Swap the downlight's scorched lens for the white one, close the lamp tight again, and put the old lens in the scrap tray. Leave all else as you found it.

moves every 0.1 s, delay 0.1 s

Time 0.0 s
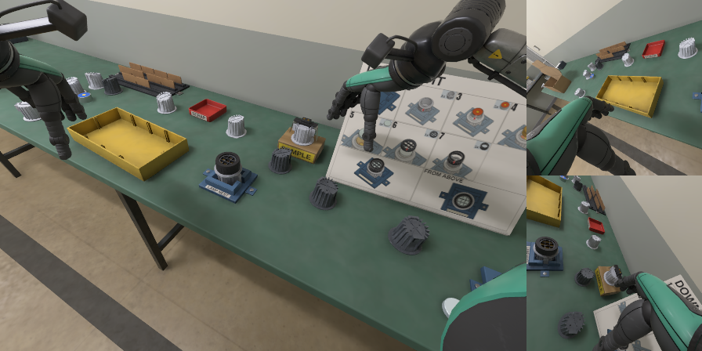C543 R546561350500600499465501594096t515488623i521606624m504606625r487607622l472604602e618539277 L424558333500600500535500406096t515512623i521394624m504394625r487393622l472396602e390547246

hold
B500502497
B502506489
B504512478
B506518467
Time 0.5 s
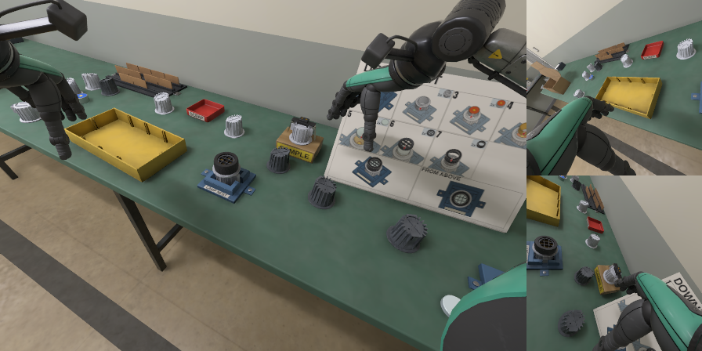C543 R546561350500600499465501594096t515488623i521606624m504606625r487607622l472604602e618539278 L424557333499600500535500406096t515512623i521394624m504394625r487393622l472396602e389547245

B507525456
B510530446
B512534437
L499500500 B513538430
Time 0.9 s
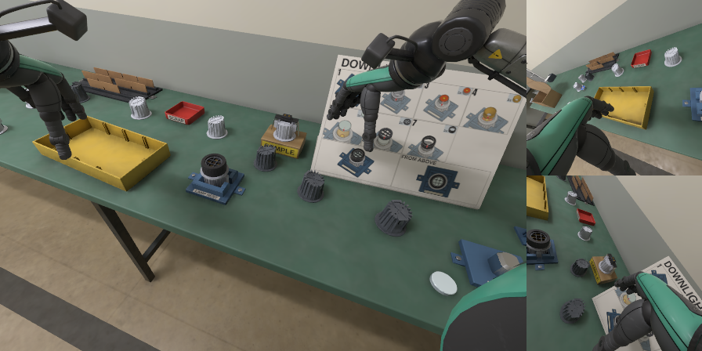C543 R546561350500600499465501593096t515488623i521606624m504606625r487607622l472604602e618540280 L424557333500600500535500406096t515512623i521394624m504394625r487393622l472396602e391547244

B514541424
B515544419
B516545416
B517546415
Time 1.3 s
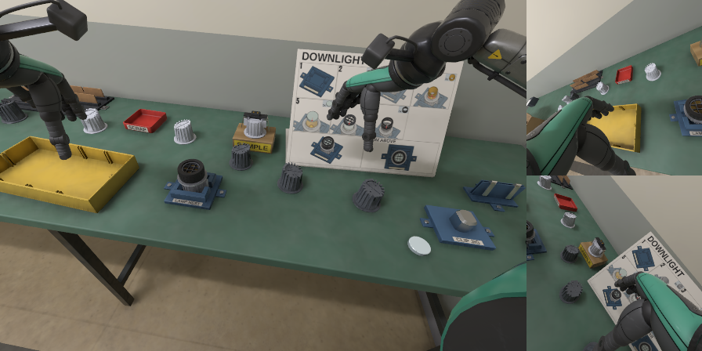C543 R546561350500600499465501594096t515488623i521606624m504606625r487607622l472604602e619540281 L424557333500600500535500406096t515512623i521394624m504394625r487393622l472396602e391547243

B517546416
R500500501 B516545418
B515542421
B514539426
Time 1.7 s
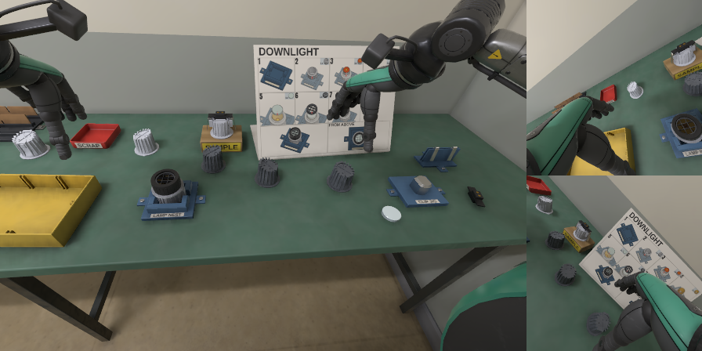C543 R546561350500600499465501593096t515488623i521606624m504606625r487607622l472604602e619540281 L424558333500600500535500406096t515512623i521394624m504394625r487393622l472396602e391546243

B512536433
B510533441
B509528450
B507522460
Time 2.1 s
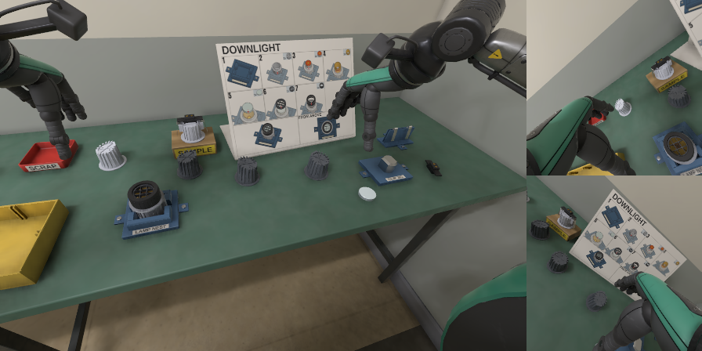C543 R546561350500600499465501593096t515488623i521606624m504606625r487607622l472604602e619540280 L424558333500600500535500406096t515512623i521394624m504394625r487393622l472396602e391546244

B505516471
B503509482
hold
hold
